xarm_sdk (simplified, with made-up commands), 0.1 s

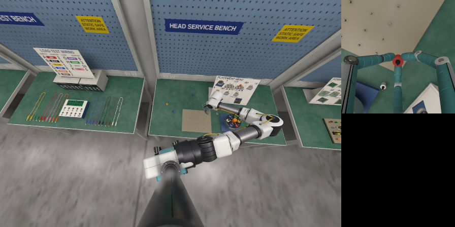R 358 -480 112, 1 0 -100, 93 -37 1, 13, tips 0 -13 199, 11 7 199, -11 6 199. Base. Camera 29 -27 1180, 35 -9 -93, -26 -96 -1
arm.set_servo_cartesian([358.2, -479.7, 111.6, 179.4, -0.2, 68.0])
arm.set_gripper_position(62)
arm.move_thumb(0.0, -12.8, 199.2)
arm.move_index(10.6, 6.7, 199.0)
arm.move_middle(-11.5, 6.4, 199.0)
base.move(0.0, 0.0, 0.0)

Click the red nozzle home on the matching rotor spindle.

arm.set_servo_cartesian([309.5, -533.6, 127.8, 179.1, -0.3, 68.0])
arm.set_gripper_position(2)
arm.move_thumb(0.0, -6.6, 197.2)
arm.move_index(3.5, 1.8, 196.1)
arm.move_middle(-5.4, 2.6, 197.0)
base.move(0.0, -0.1, 0.0)
